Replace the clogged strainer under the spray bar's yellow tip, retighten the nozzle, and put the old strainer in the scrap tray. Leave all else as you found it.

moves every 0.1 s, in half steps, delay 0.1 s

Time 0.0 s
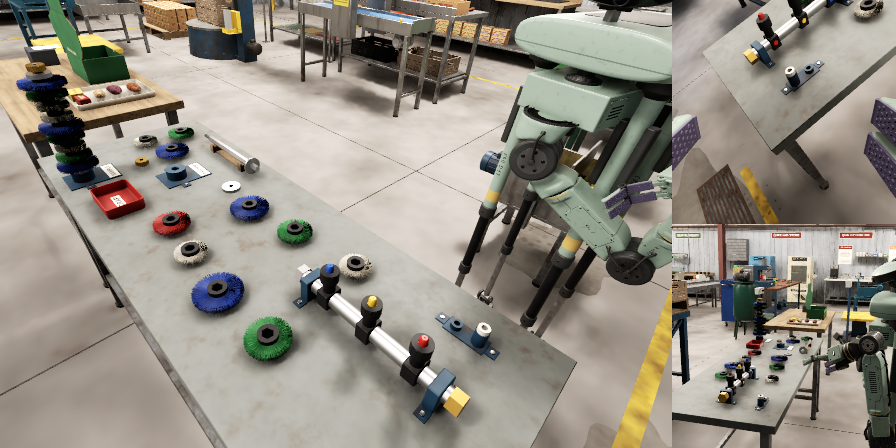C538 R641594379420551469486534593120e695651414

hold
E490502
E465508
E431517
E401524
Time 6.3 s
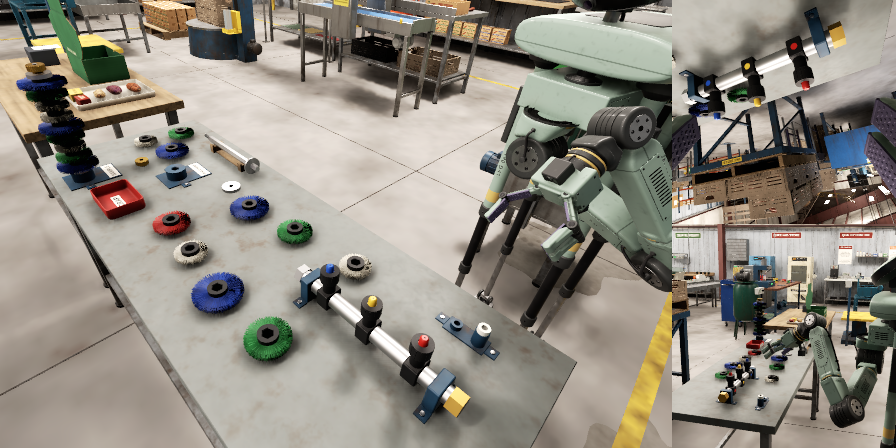C538 R581597368435566461535481408120e679625385

R472504495477524482500
R472502495474524483500
R474502496474524483500
R474502496477524482500
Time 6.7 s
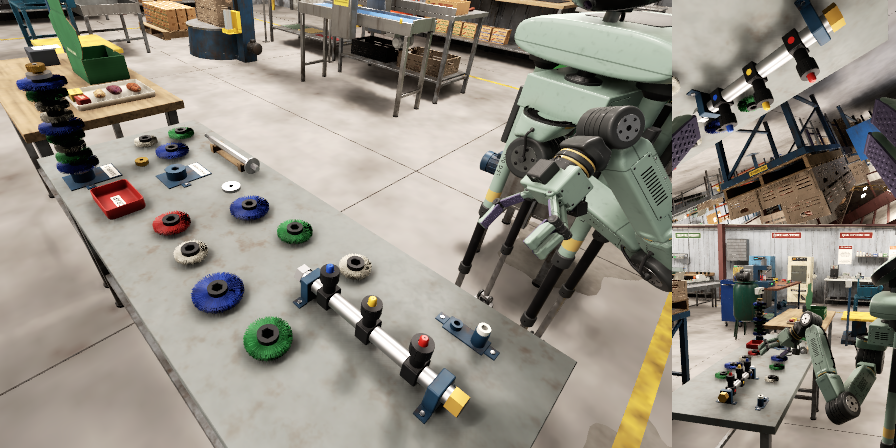C538 R575597367436567461514460409120e675621382

R472502495477524482500
R472502493477524482500
R474502496477526482500
R474502496477526482500e488476491
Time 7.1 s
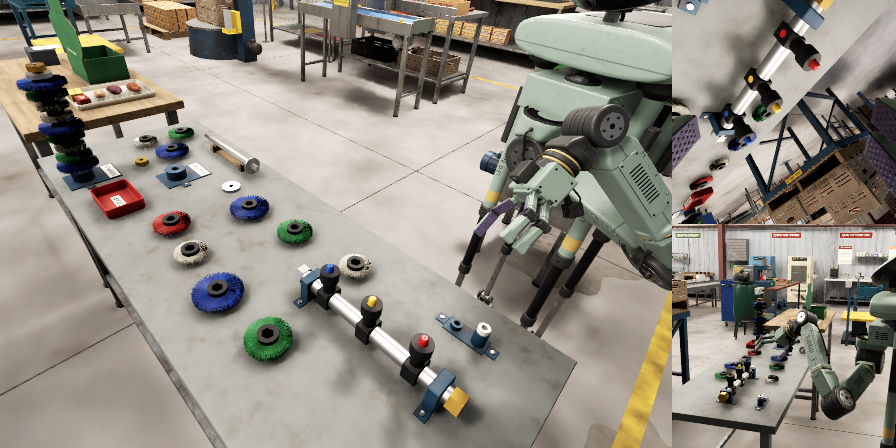C538 R570598366438568461495447416120e672618380

R472502495477524482500e491478490
R474502496476524484500e484478492
R474504496476524484500e486480492
R474502494477524482500
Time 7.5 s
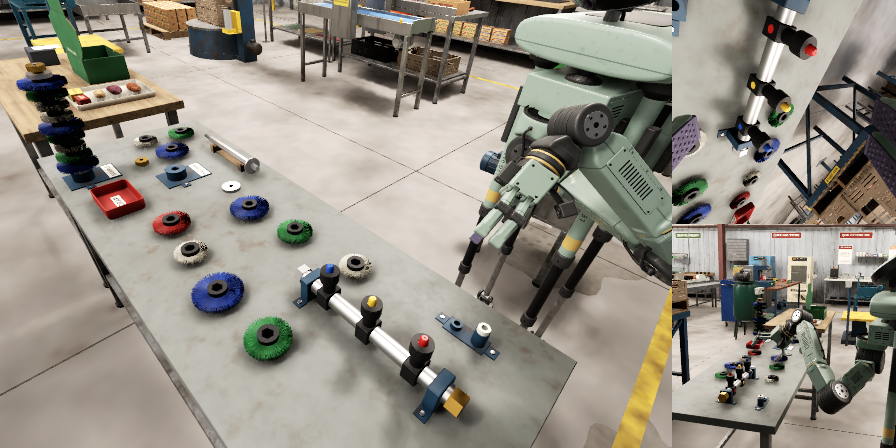C538 R564598366440569460472435429120e669614378

R474502494477524482500
R472502495479524483500
R472502495479524483500
R472502495479526483500
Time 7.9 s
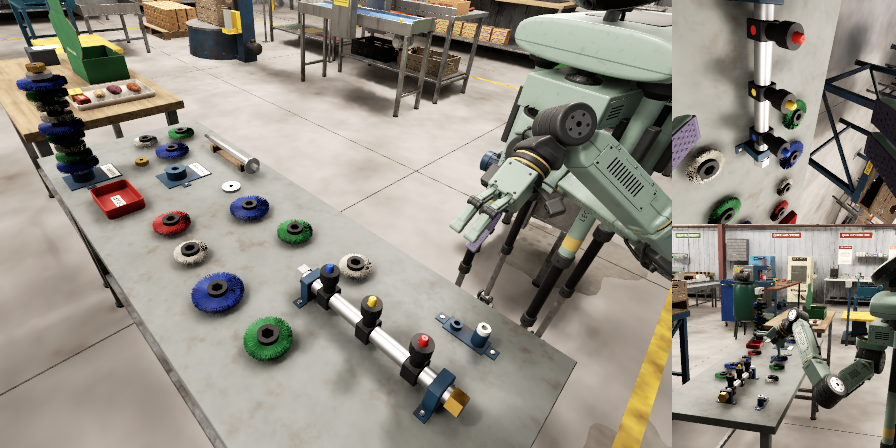C538 R558599364442570459452430448120e666609376

R474502496477526482500
R474502494479526483500
R474502496479526483500
R474504496479526481500
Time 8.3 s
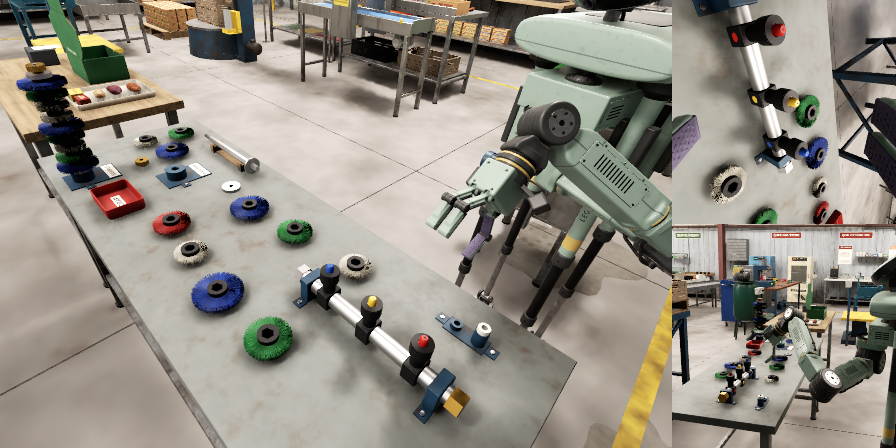C538 R552599363443571459432431474120e661604374

R474502496479524481500e481472495
R472502495479526483500e484474496
R472502495477526482500
R474502494479526483500
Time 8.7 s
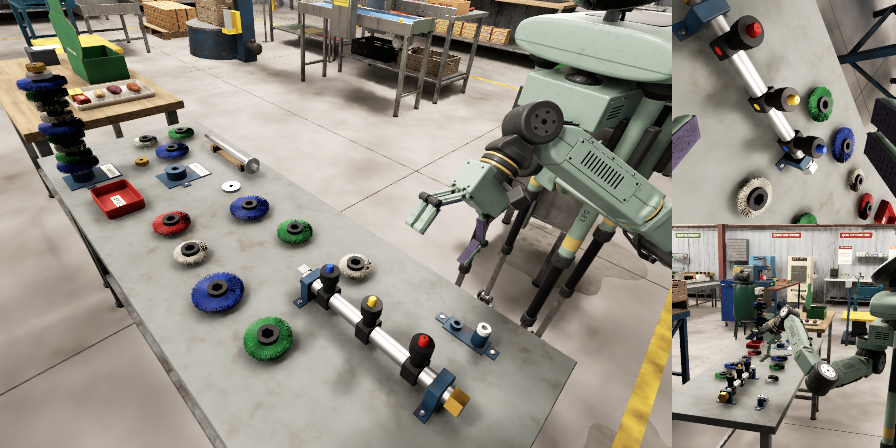C538 R546600362445573459422438495120e658599373

R474502496479526481500
R474502496479526481500
R472502495479526481500
R472502493481526482500
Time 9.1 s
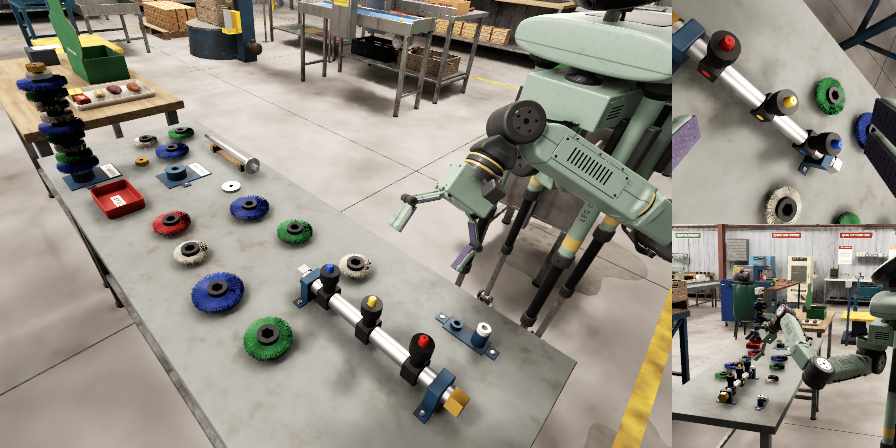C538 R541600362447573457415451520120e653595372

R474502496481526482500
R474502496481528482500
R474502496481528482500
R472502495481526482500e480474501
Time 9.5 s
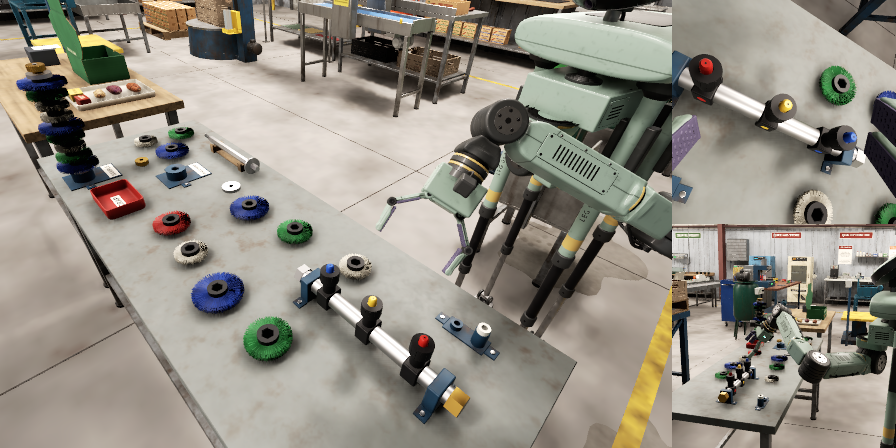C538 R535601360449575457416467543120e648591372

R474502496479526481500
R474500496481526484500
R474504494481526484500
R476506495482524485500
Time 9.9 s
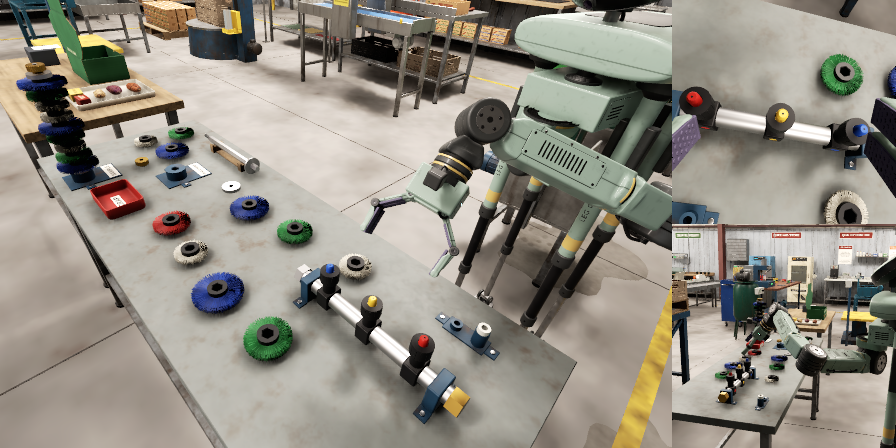C538 R529601360451575457423486563120e643586372

R482512497488518487500
R490516498492510493500
R496512500
R499504502500502500500
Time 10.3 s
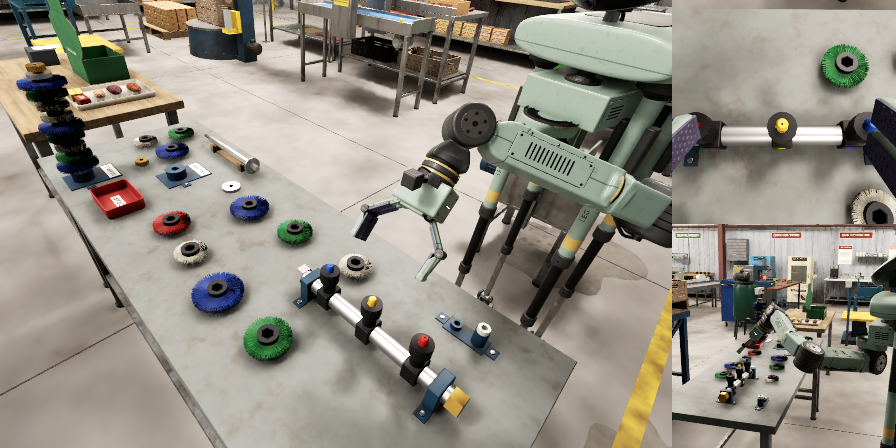C538 R525604359452576456432500573120e639585372

R500500500
R501500498500500500500
R500500500500500500460
R498502499502502494460
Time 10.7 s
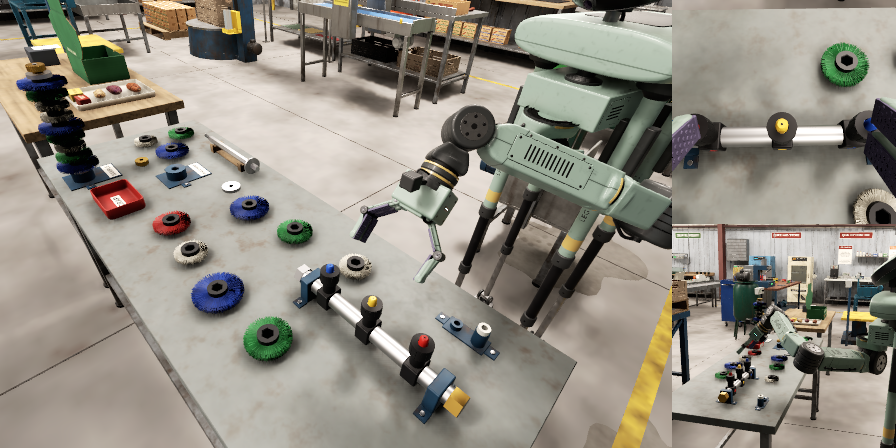C538 R525604359452576456432500574120e640585372

R496504499506506490460
R497506497510510485460
R498506495512512479460
R496506494516514476460
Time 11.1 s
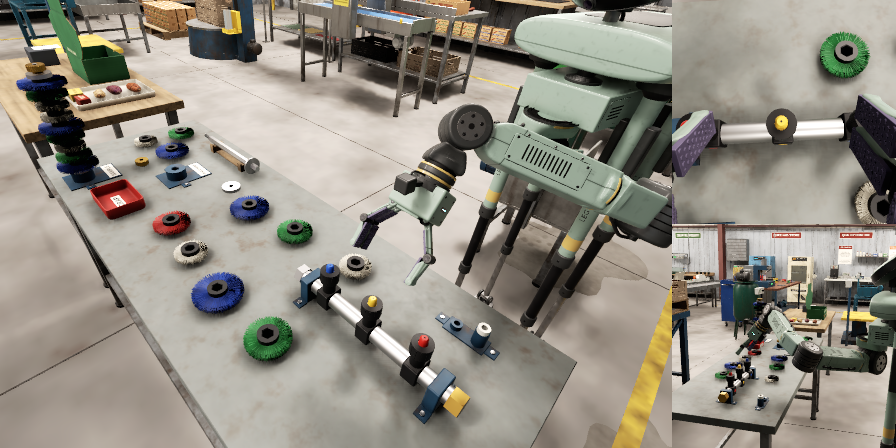C538 R524605358457582463436502577094e635584372

R493506495517514474465
R493508495517516472500
R495508496517516472500e451480509
R496508494515516474500
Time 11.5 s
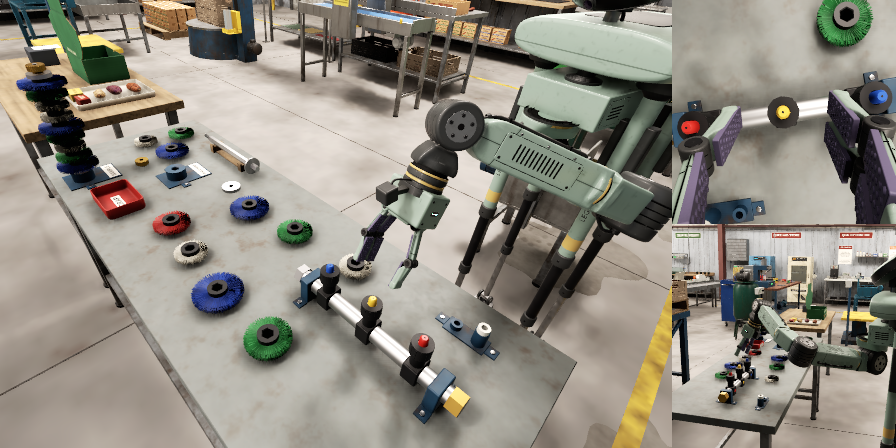C538 R523606357468592476445503583061e627582372

R496506494515516474500
R494508493517516472500
R494508493517516472500
R497518497513514477500
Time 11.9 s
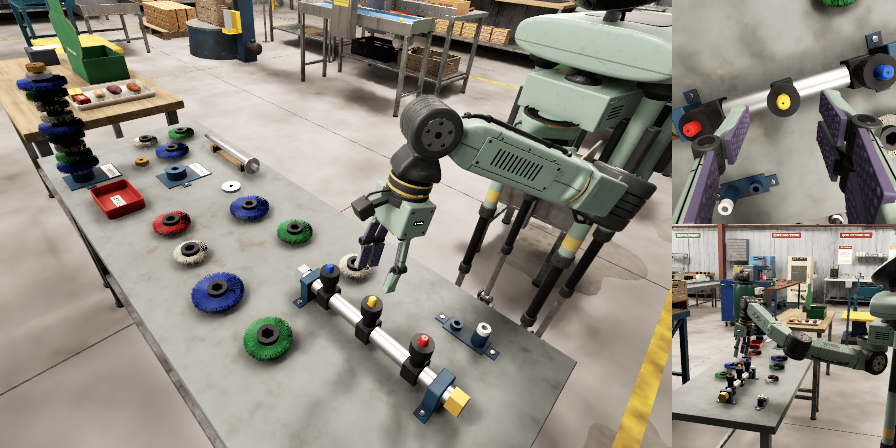C538 R522608356486599491456502590054e615579375

R497528497512510481500
R499538497507506488500
R498536499
R500522500
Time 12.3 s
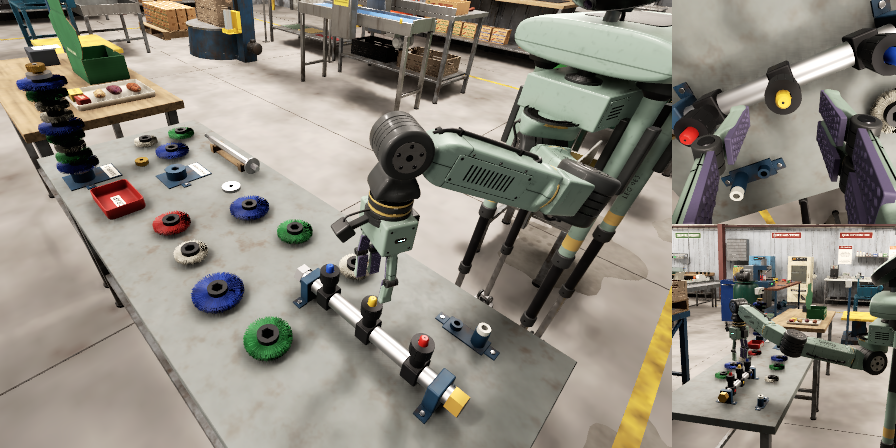C538 R522613355499600500464499593054e605580378

R501506498500500500500
hold
R500500500
R500502500
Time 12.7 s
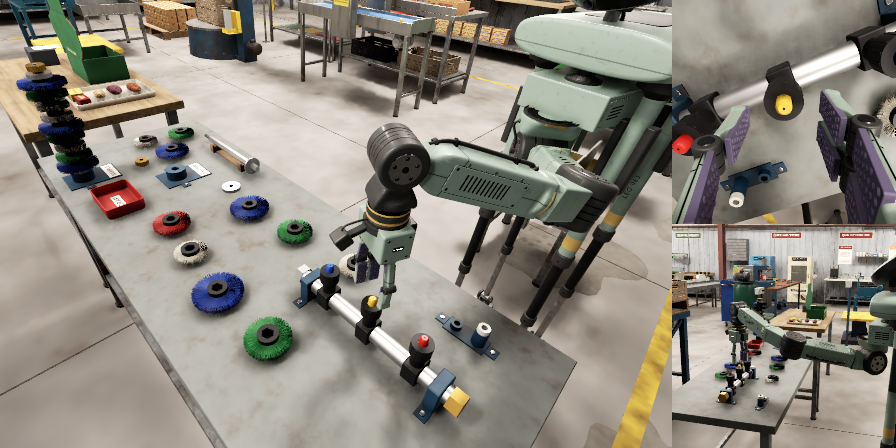C538 R522616355500600501464499593054e605582377

R500514500e501498498
R500528500
R500536500
R500538500
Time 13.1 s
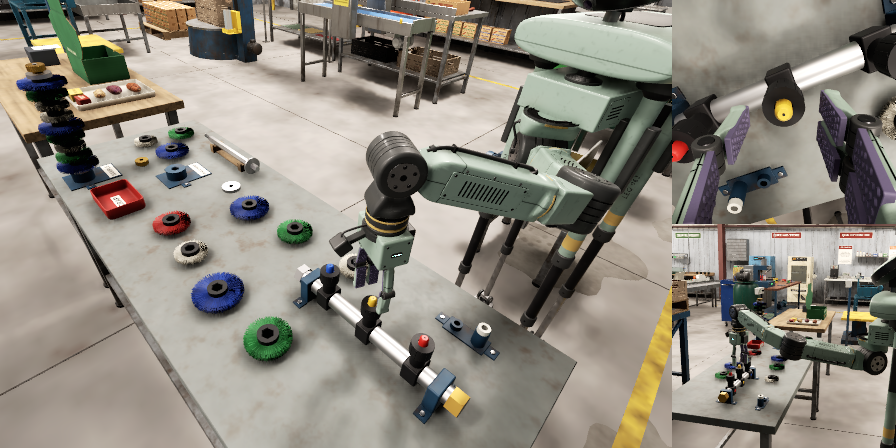C538 R522620355500600500464500593054e606583377

R500536500
R500530500498500499472
R500520500
R500510500
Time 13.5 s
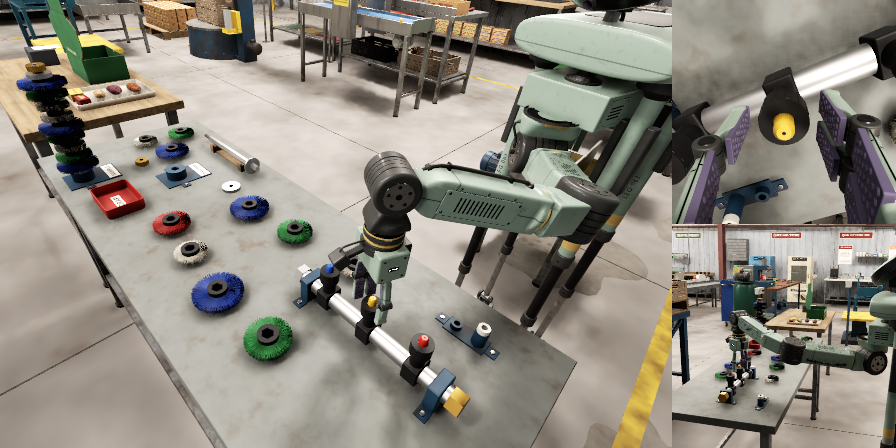C538 R522627355500600500464500593048e607587375

hold
hold
R500500500
hold
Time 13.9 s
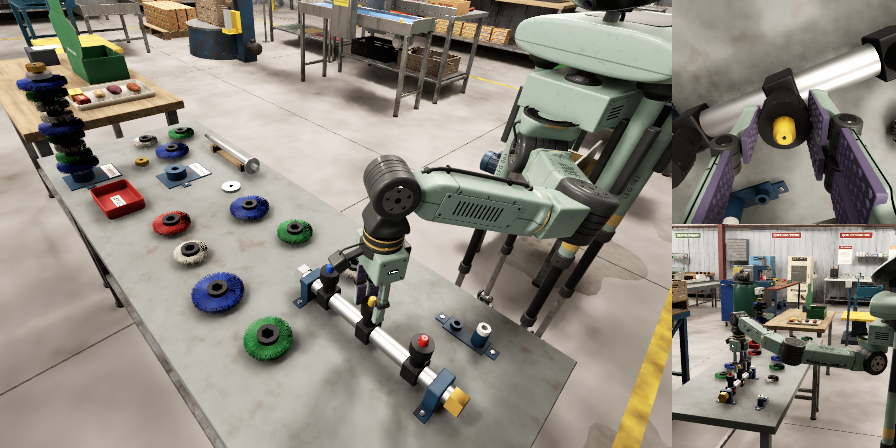C538 R522628355500600500464500593036e607588375

hold
hold
R500500500500454500500e502494501
R500500500500408500500
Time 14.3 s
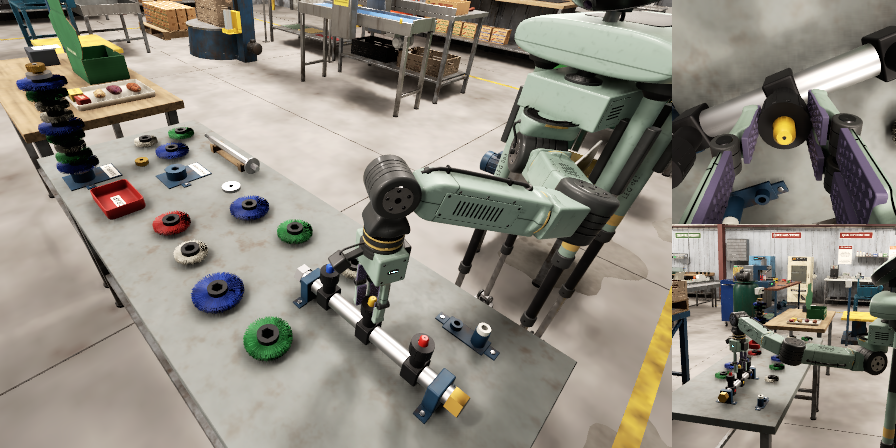C538 R522628355500600500461500592036e607588375

R500500500500388500500e502496501
R500500500500388500500
R500500500500388500500e504494501
R500500500500388500500
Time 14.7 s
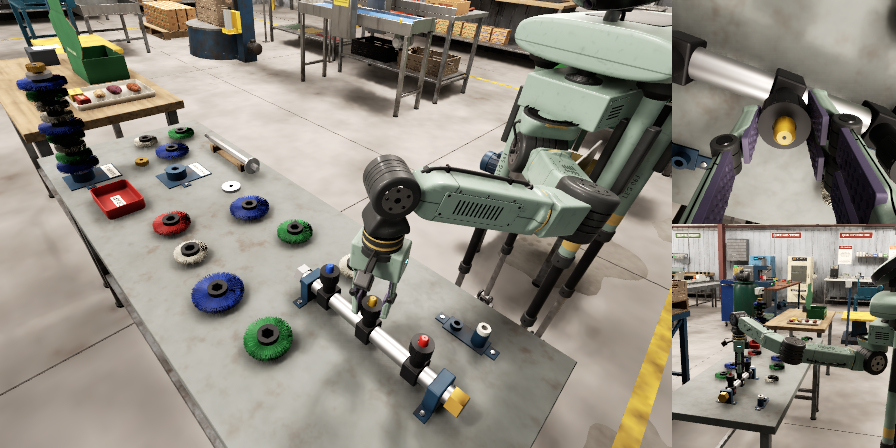C538 R522628355500600500406500535036e607587375

R500500500500388500500e504494501
R500500500500386500500
R498500499499386502500e502492501
R498500499499386502500
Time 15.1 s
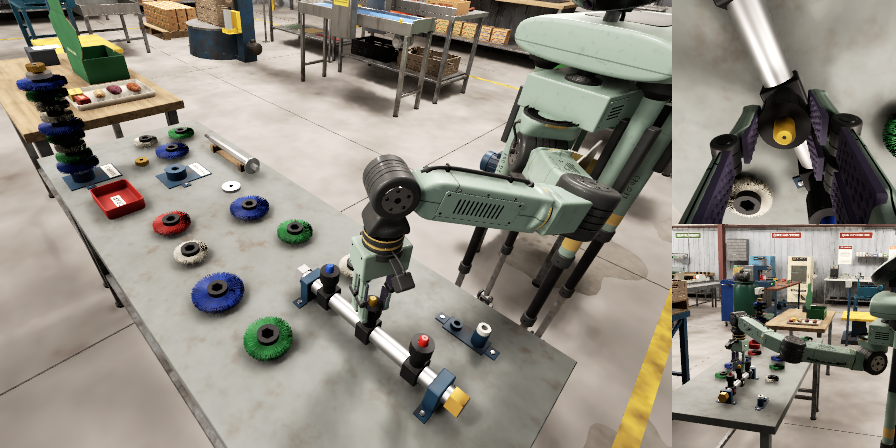C538 R522628355500600500416500445036e607585376

R498500499499386502500e500490500
R498500499500388500500
R498500499500386500500
R500500500500388500500e504492501
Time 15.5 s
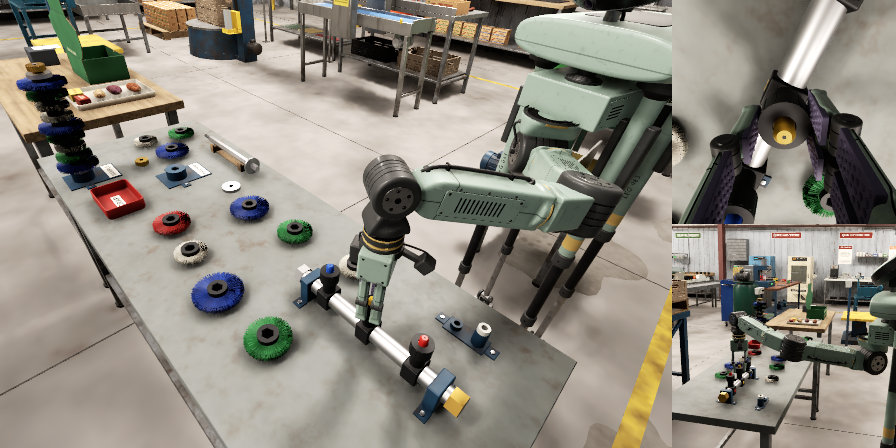C538 R522628355500600500484500401036e608584376

R500500500498386499500
R500500500498386499500e504492501
R500500500500388500500
R501500498498386499500e501488503
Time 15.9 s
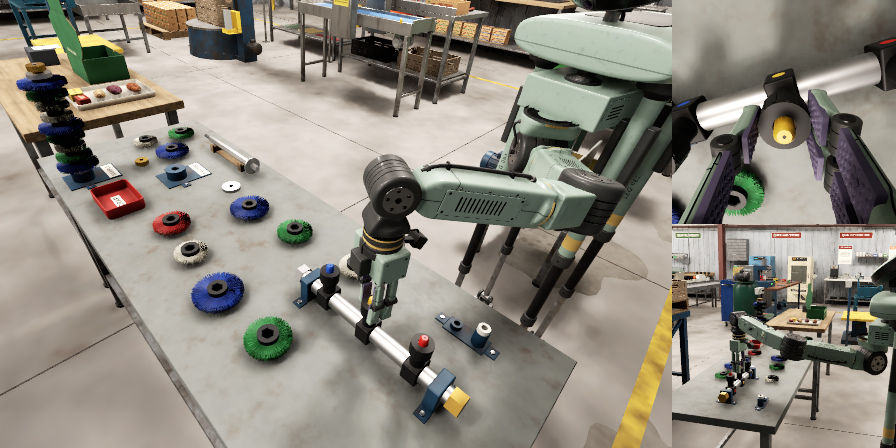C538 R522628355500600500554500416036e608583376

R501500498498388499500
R500500500500386500500e501486503
R500500500500388500500
R500500500500386500500
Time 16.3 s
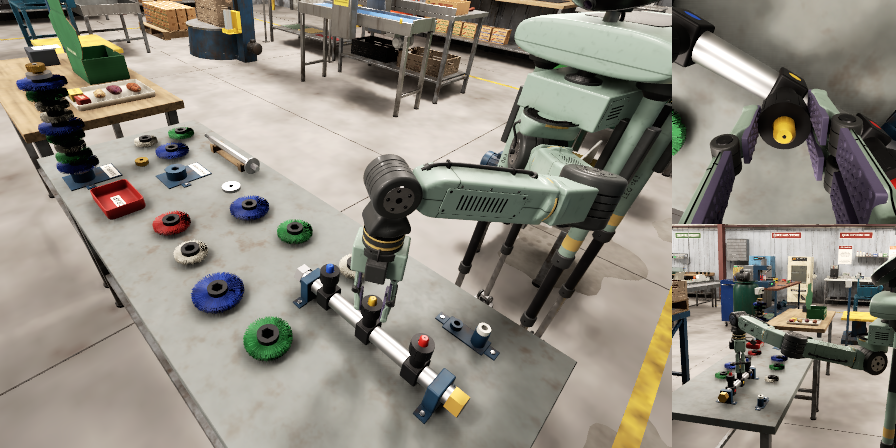C538 R522628355500600500599500484036e608581376

R500500500500388500500e501488503
R500500500500386500500
R500500500501388498500e500488504
R500500500501388498500
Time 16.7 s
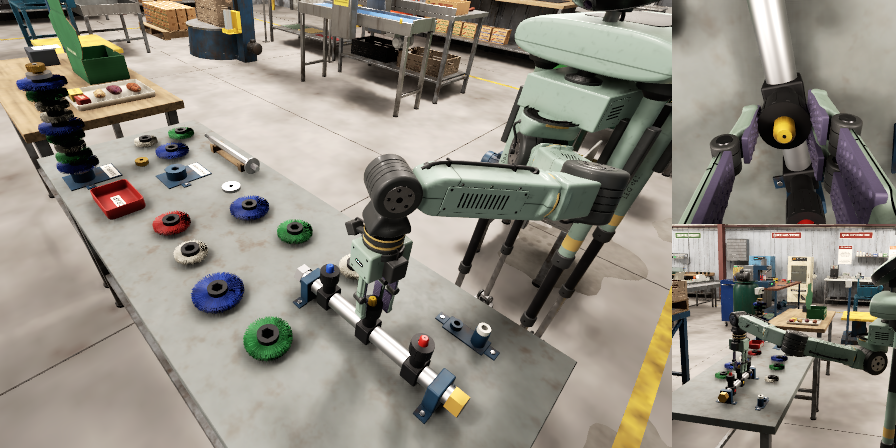C538 R522627355500600500572500570036e609578377

R500500500500388500500e500484504
R500500500500396500500
R500500500501432498500
hold
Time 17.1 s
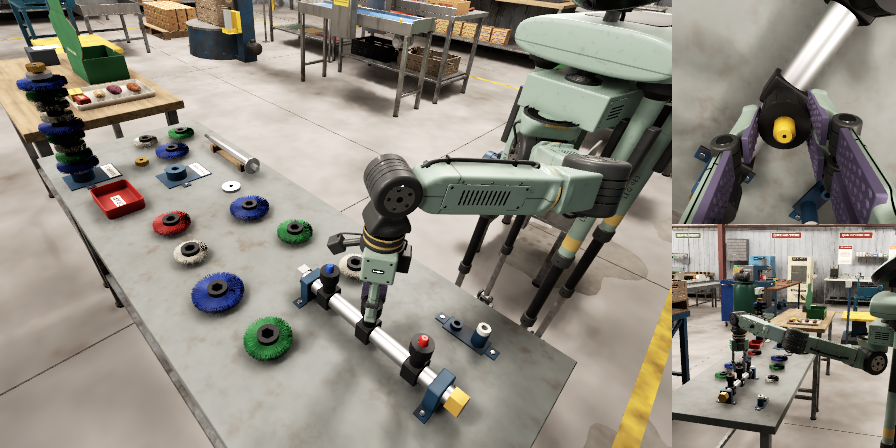C538 R522627355500600500510500599036e609576378

R500500500500496500500
hold
hold
R500500500500500500511
hold
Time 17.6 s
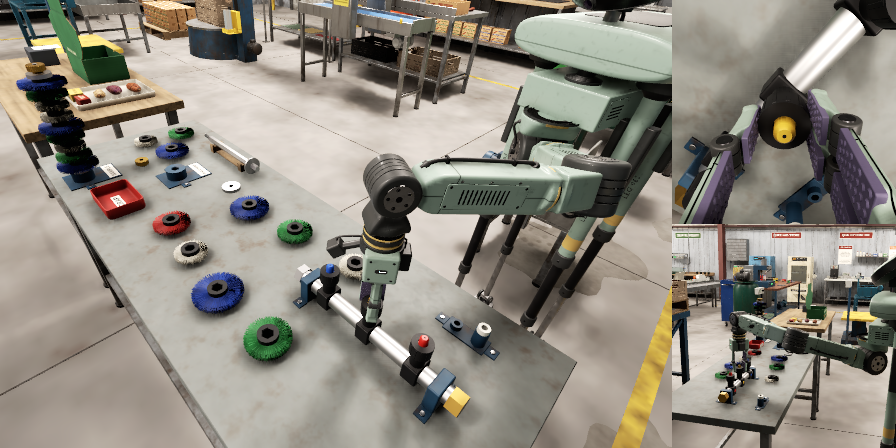C538 R522627355500600500508500600036e609576378

hold
hold
hold
hold
R500500500500546500500e500500500
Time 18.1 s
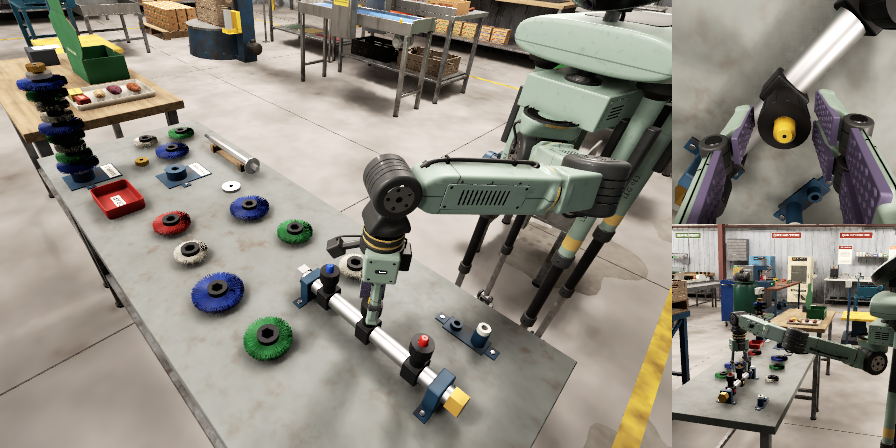C538 R522627355500600500508500600047e609576378

R500500500500592500500
R500500500500612500500
R500502500500612500500e500514496
R500502500500612500500
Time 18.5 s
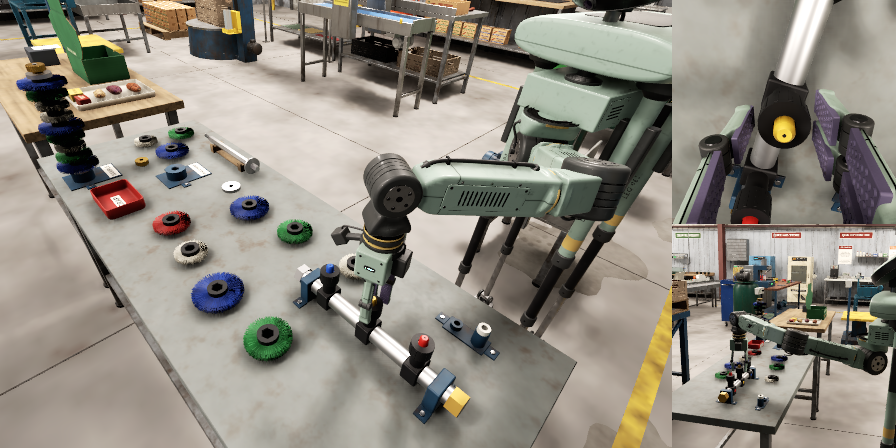C538 R522627355500600500558500582047e609578377

R500500500500612500500e501508498
R500500500500614500500
R500500500500614500500e496508499
R500500500500610500500
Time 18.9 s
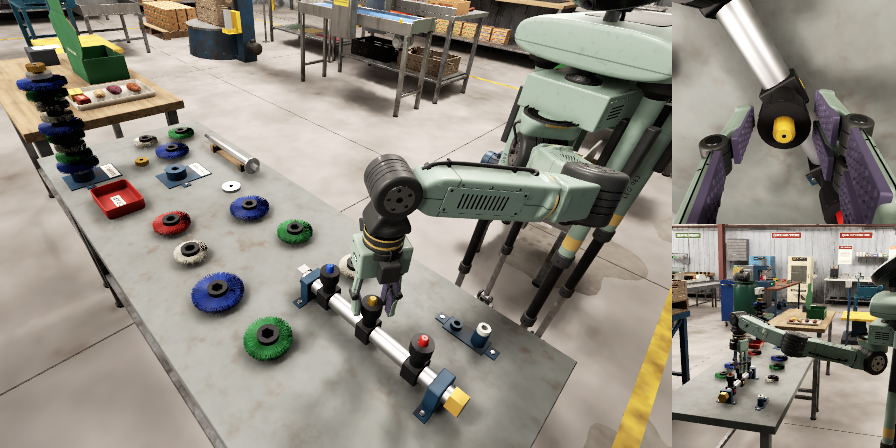C538 R522627355500600500600500502047e609581376

R500500500500612500500e496506499
R500500500500614500500
R500500500498614499500
R500500500498614499500e498506499
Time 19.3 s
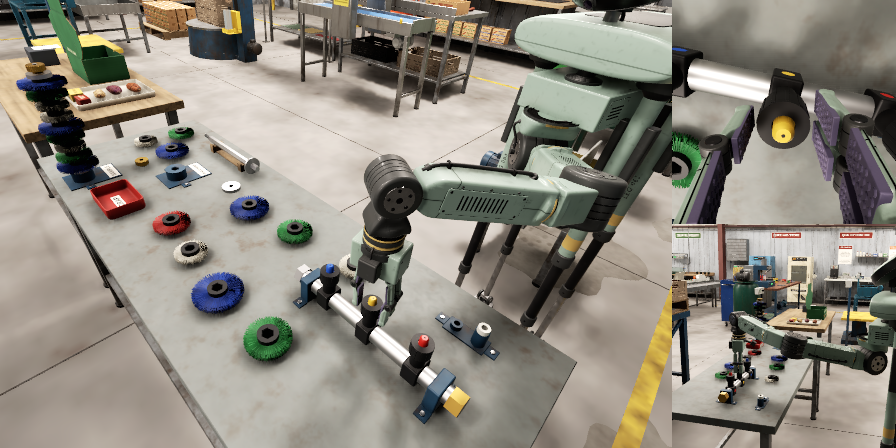C538 R522627355500600500569500428047e608583376

R500500500500612500500
R500500500500612500500e498504499
R500502500500612500500
R500500500500614500500e498504499
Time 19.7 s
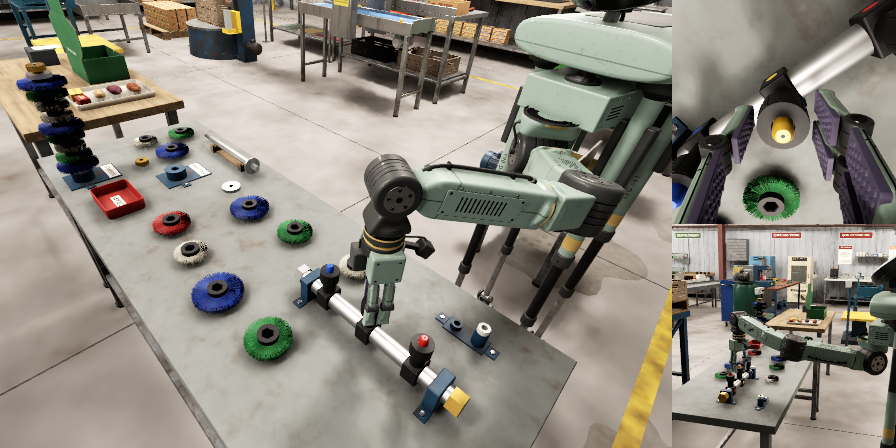C538 R522627355500600500505500400047e608584376

R500500500500614500500
R500500500500614500500e498504499
R499500502500612500500
R500500500500612500500e498504499
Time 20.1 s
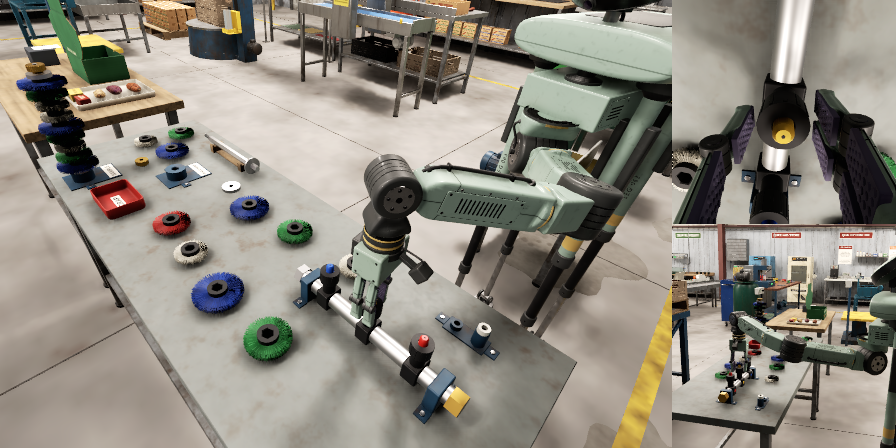C538 R522628355500600500429500429047e608585376

R500500500500610500500
R500500500500612500500e500502500
R500500500500612500500
R501500498500612500500
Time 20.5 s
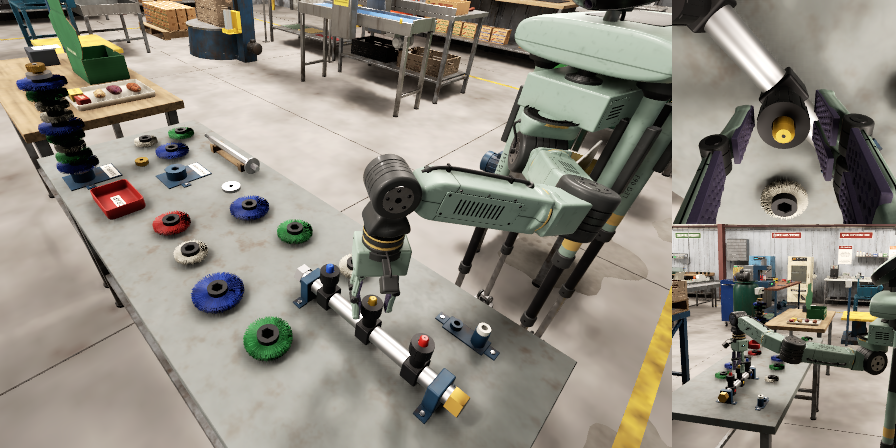C538 R522627355500600501400500504047e607586375

R500500500500612500500e500504500
R500500500500612500500
R500500500499606502481e503500499
R500502500500570500500
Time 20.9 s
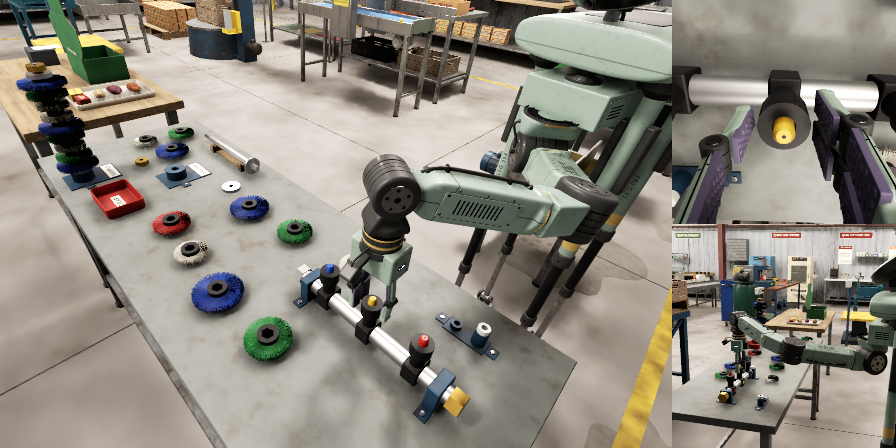C538 R522627355500600500436500577047e607587375

R500500500500532500500
R500498500500510500500
hold
hold
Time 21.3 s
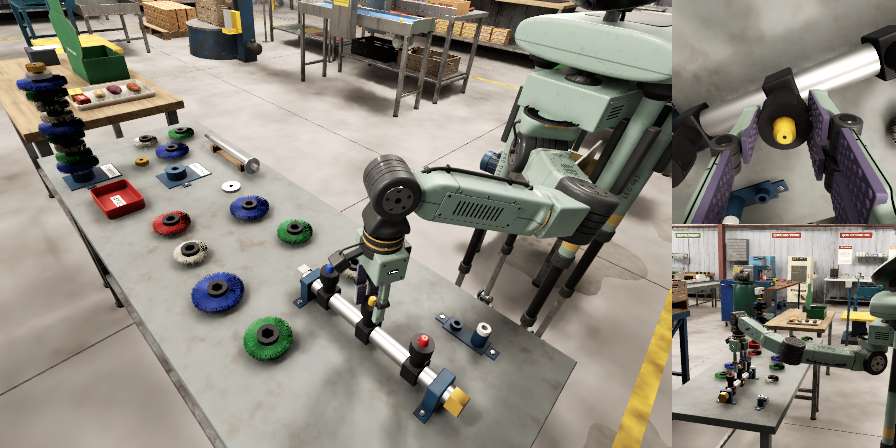C538 R522628355500600500464500593036e607587375

hold
hold
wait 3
R500498500500452500500
R500498500500406500500e502494501
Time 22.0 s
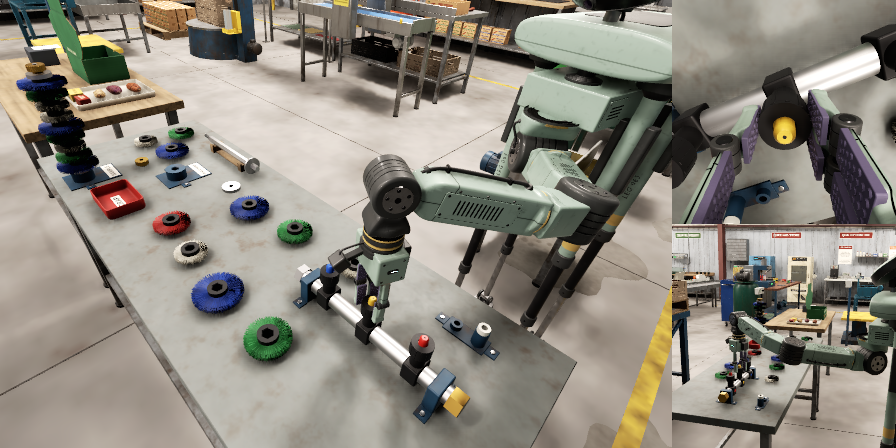C538 R522628355500600500464500593036e607587375

R500496500500390500500
R500498500500388500500
R500498500500386500500e504492501
R500498500500386500500
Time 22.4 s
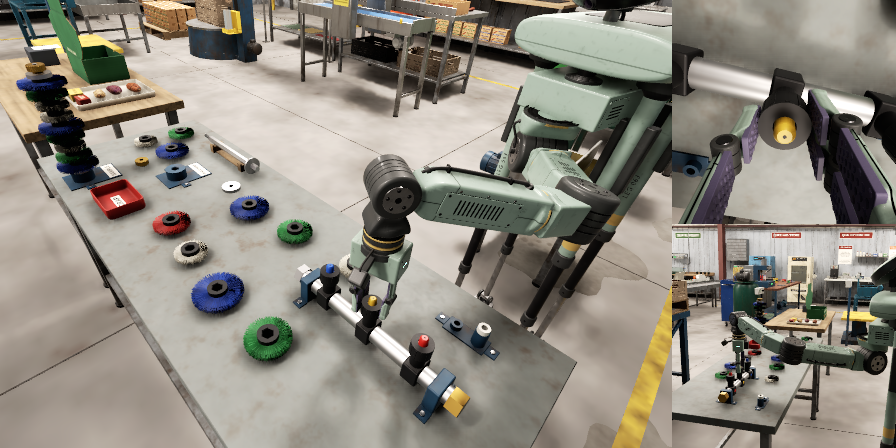C538 R522628355500600500411500545036e607587375

R500498500500384500500
R498498499500384500500e499492502
R498498499500386500500
R498498499500388500500
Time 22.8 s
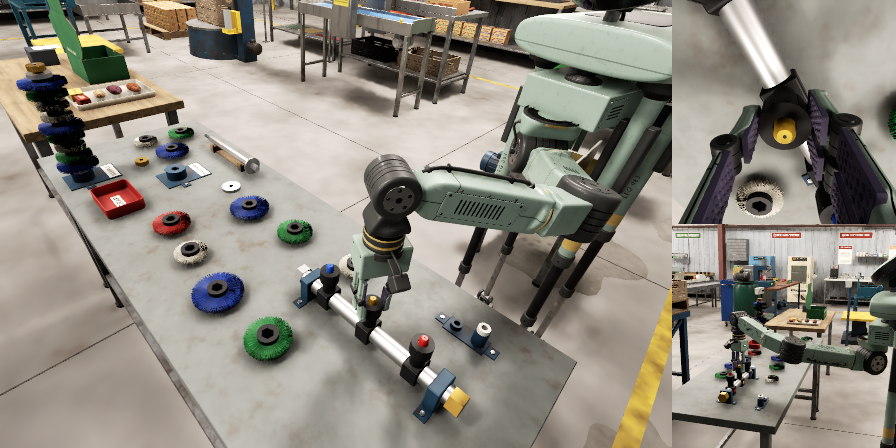C538 R522627355500600500407500463036e608586375

R498498499500388500500e499490502
R498498499500388500500
R500498500500384500500
R501498498500386500500e497488501
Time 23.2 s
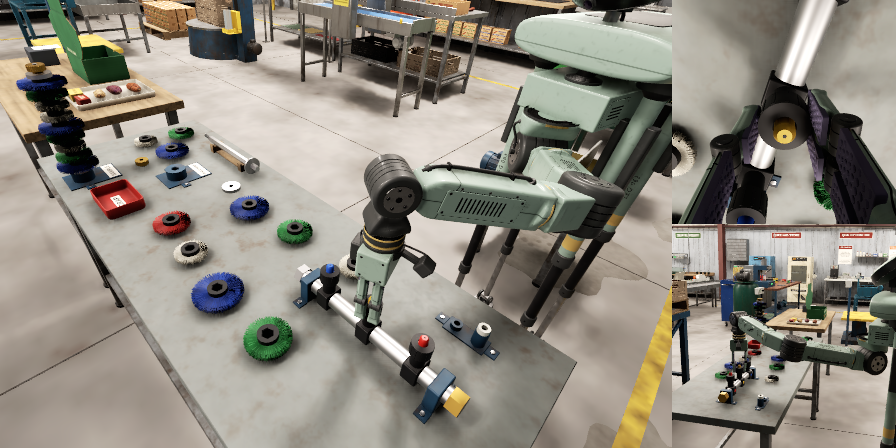C538 R522627355500600500465500407036e608584376

R501498498500386500500
R501498498500388500500
R501498498501386498500e499490504
R500498500500386500500
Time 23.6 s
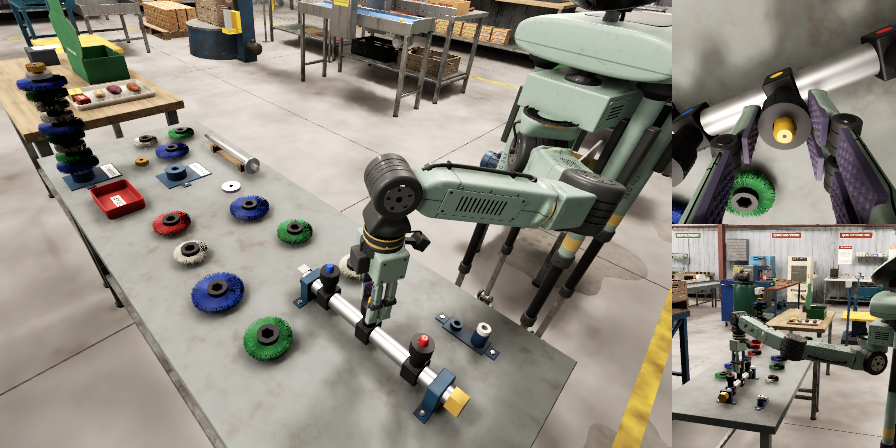C538 R522627355500600500546500411036e608583376

R501498498500386500500e501488503
R501498498500386500500
R501498498500386500500e501486503
R500498500500388500500
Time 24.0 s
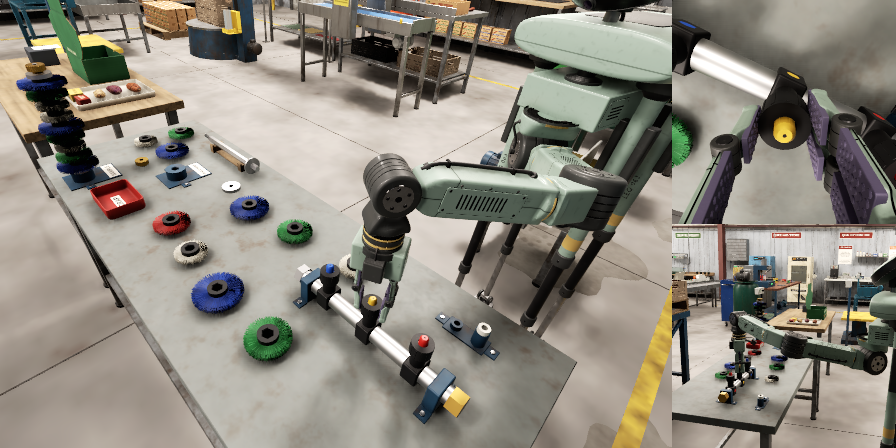C538 R522627355500600500597500475036e608581376

R500498500500388500500
R500498500500388500500e500486504
R500498500500386500500
R500498500500384500500e500484504
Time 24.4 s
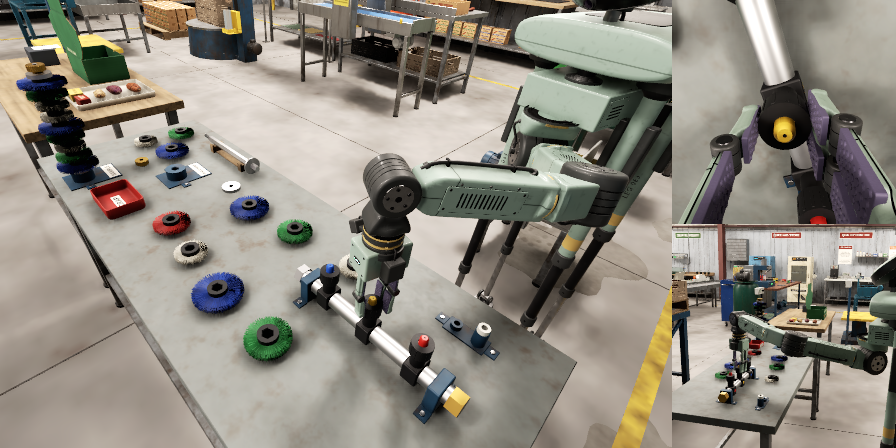C538 R522627355500600500584500554036e608579377

R500498500500386500500
R500498500500396500511
R500498500500432500500e499488504
R500498500500476500500
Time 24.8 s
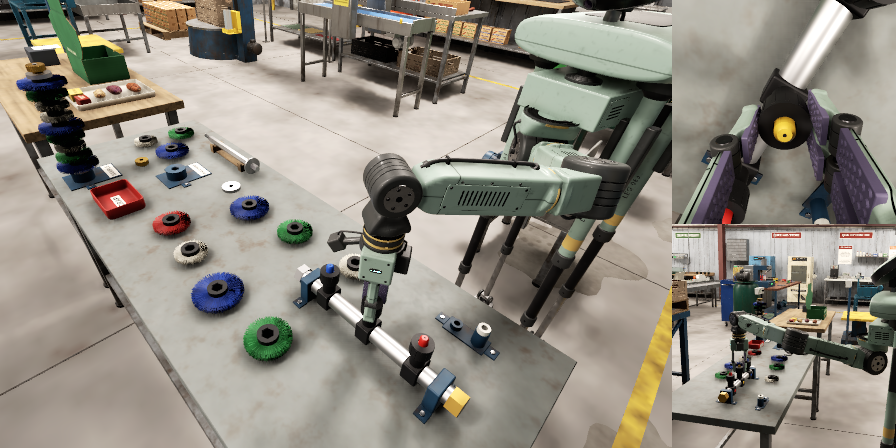C538 R522627355500600500518500598038e608576377

R500500500500496500500
hold
hold
hold
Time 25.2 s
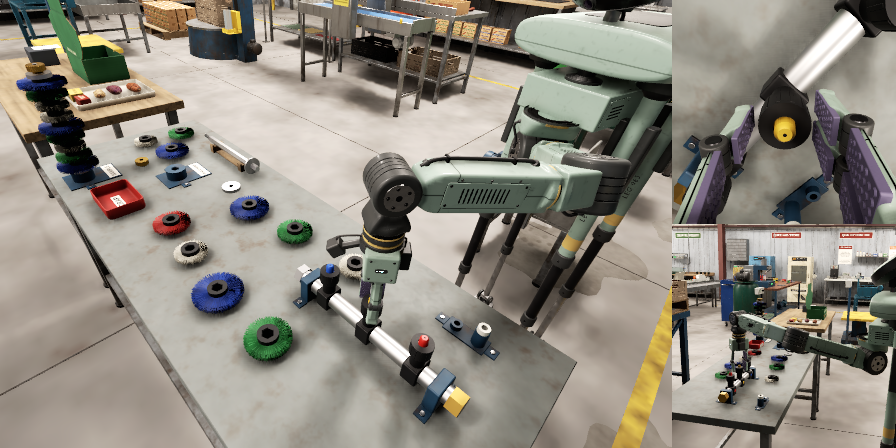C538 R521627355500600500507500600047e608575378

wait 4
R500502500
hold
hold
hold
R500500500500546500500
